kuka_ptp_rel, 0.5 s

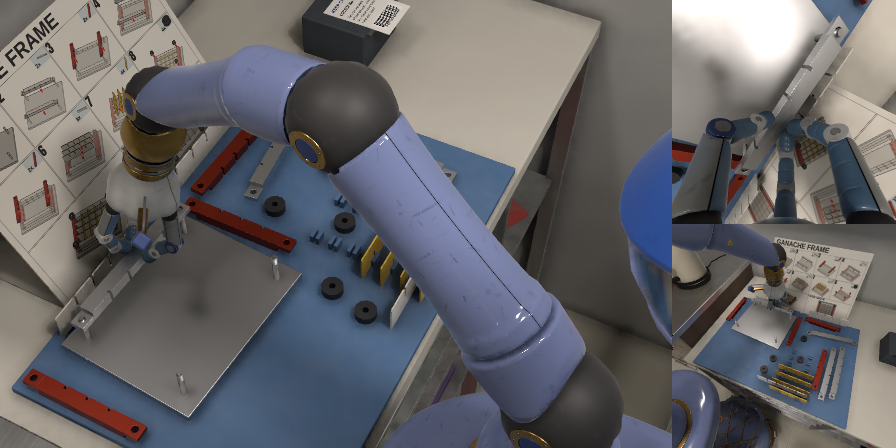R joints 7 41 -7 86 23 46 -30, 630 -69 885, 21 17 -96, 98 3 21, 12, tips 0 -21 146, 7 9 143, -7 8 142. Torso joints 503. Base. Camera 6 505 1912, 31 -55 -78, -88 -48 -2

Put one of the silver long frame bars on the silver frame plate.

PTP_REL {A1 0.84, A2 0.84, A3 0.69, A4 -0.32, A5 0.97, A6 0.21, A7 -0.41}
GRIP(0.0)
SET_index({index_x 1.0, index_y -0.3, index_z 0.2})
SET_middle({middle_x -1.1, middle_y -0.1, middle_z 1.0})
